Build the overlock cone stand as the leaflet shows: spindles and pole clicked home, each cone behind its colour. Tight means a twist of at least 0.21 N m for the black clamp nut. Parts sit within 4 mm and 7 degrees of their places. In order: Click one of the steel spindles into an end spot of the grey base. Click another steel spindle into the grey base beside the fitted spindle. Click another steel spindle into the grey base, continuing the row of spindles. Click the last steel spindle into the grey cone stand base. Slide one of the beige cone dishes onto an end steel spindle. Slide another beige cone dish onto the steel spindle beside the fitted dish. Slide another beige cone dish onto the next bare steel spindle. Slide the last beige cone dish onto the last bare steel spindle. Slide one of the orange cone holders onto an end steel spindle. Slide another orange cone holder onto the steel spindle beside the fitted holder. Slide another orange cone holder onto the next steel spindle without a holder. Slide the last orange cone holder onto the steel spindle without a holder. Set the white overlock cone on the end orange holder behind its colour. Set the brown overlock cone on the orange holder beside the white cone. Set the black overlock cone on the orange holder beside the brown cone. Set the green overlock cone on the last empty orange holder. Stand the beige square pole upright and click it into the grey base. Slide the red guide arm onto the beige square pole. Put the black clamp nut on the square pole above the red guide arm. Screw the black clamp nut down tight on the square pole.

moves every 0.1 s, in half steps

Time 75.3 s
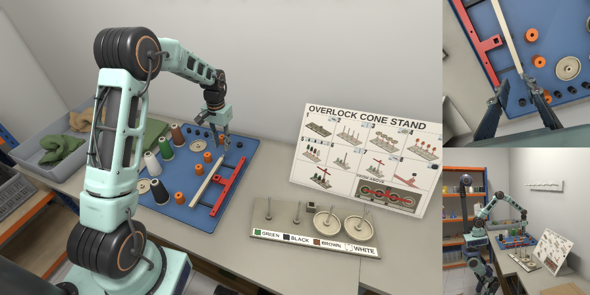C543 R480659426500600501414499550034e453539358

R423524570500494500500
R425526570502494500500
R425528570502494500500
R427530568
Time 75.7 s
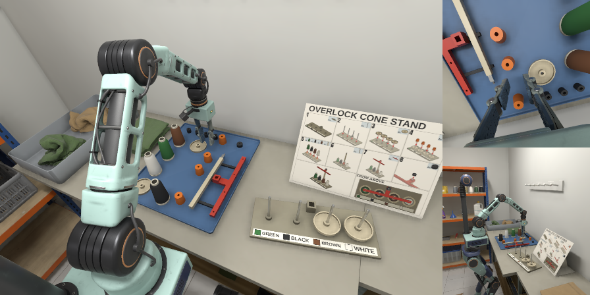C543 R463664441500600500412500547034e446548369

R432532565502496502500
R450530549
R470526528
R488518512
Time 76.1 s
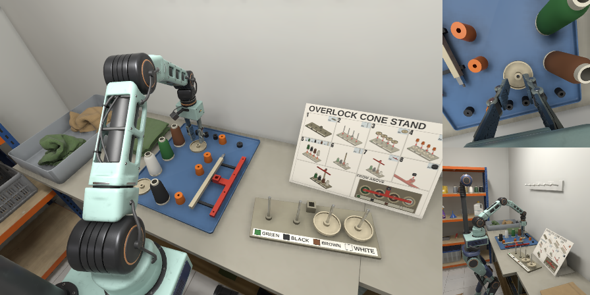C543 R452671452499600500411499545034e442557376

R496508503
R500502500500500500500
hold
hold
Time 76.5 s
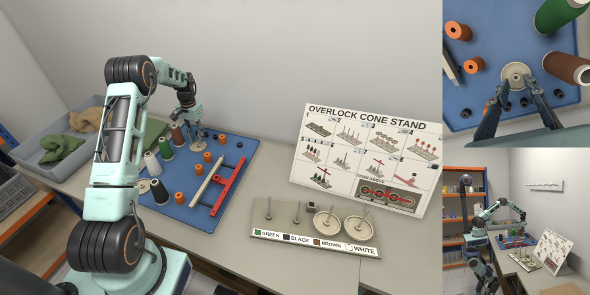C543 R451672453499600501411499545034e442558377

R502506500
R502514500
R500526500
R500534500
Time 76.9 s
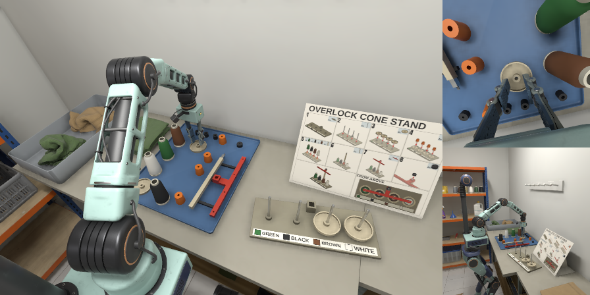C543 R452675452499600500411499545034e442560378

R500530500
R500518500
R500510500
hold
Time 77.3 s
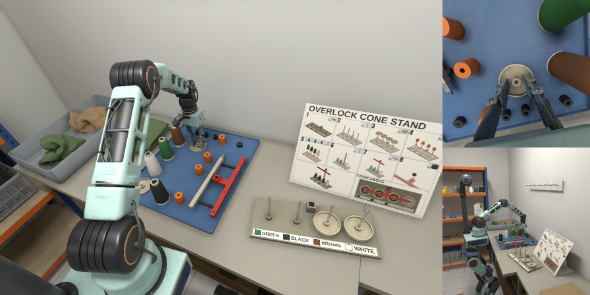C543 R452680452499600500411499545034e442562379

R500500500
R500498500500500500490
R500498500500500500466
hold
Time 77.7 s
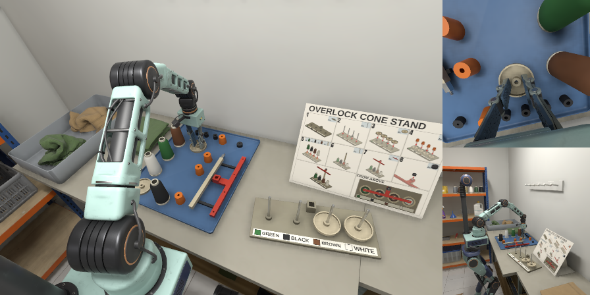C543 R452680453499600500411499545023e442562379

hold
hold
hold
hold
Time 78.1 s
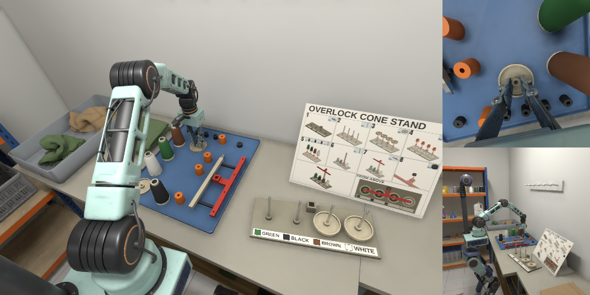C543 R452680453499600501411499545019e442562379

hold
R500486500
R503470495
R520454476
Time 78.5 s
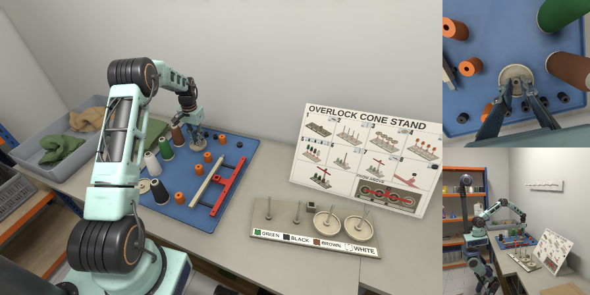C543 R452675452499600501411499545019e442560378

R539446457500502500500
R554444440500504500500
R565450430498506500500
R568456425498508500500
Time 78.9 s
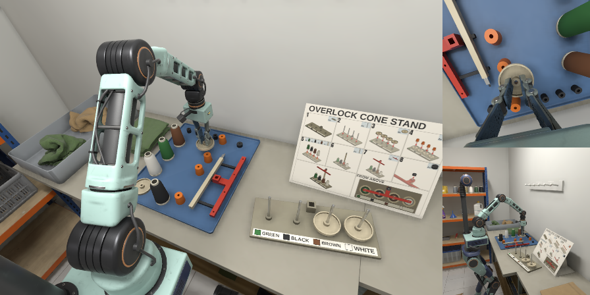C543 R465664438500600501412499548019e446547368

R570460423498508500500
R570464423498506500500
R570468423498506500500
R571468421498506500500
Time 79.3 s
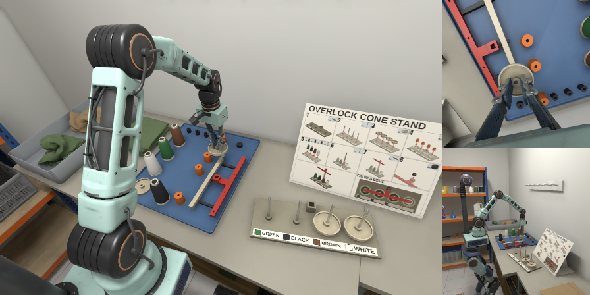C543 R480656421499600501415499552019e452537356

R571468421498508500500
R570472423498508500500
R570474423498506500500
R571474421498506498500
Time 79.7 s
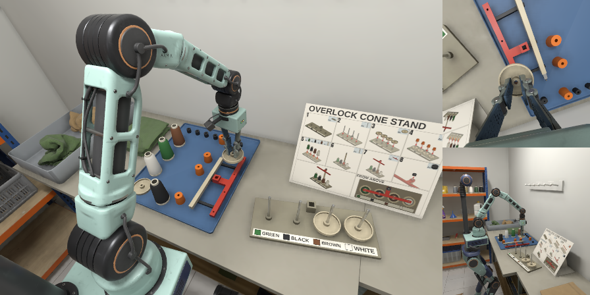C543 R496650403499600501418499557019e456530344

R573474420500508498500
R571476421500508500500
R571478421498506500500
R574480422498506500500
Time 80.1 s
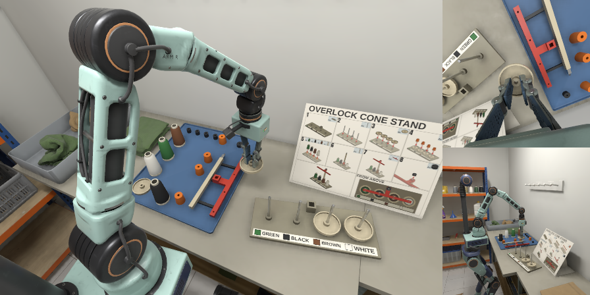C543 R511645386500600501421499561019e459526335

R573482420498506500500
R573484420500508500500
R571484421500508498500
R573488420498506498500
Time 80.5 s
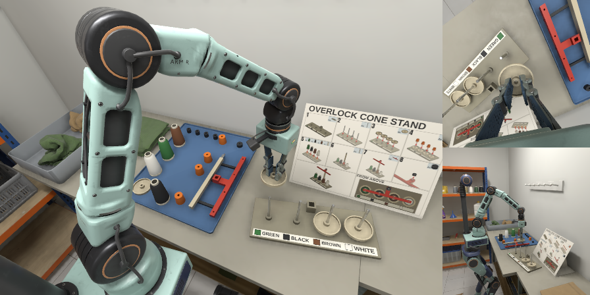C543 R527641368500600501424499565019e463525329

R573494420498506500500
R568504425500506500500
R561512432
R541522454500502498500
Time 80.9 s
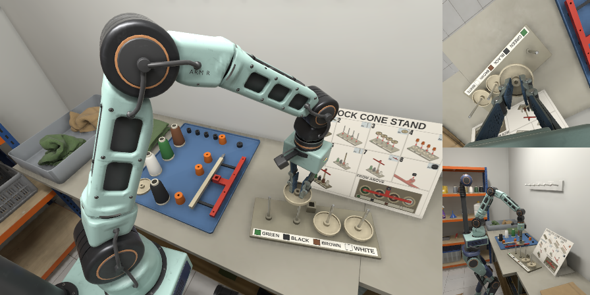C543 R542643352499600501426499568019e471527326

R519524480
R505516495
hold
hold
hold
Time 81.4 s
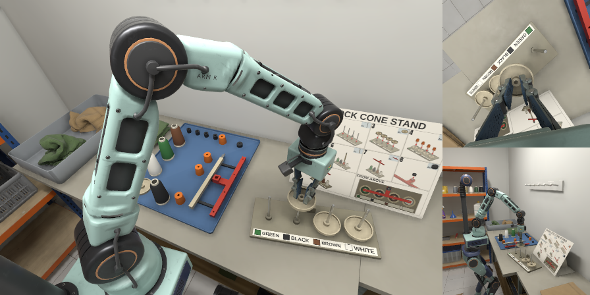C543 R543646351500600501427499568019e473528326

R498506500
R498512500
R500514500
R500512500
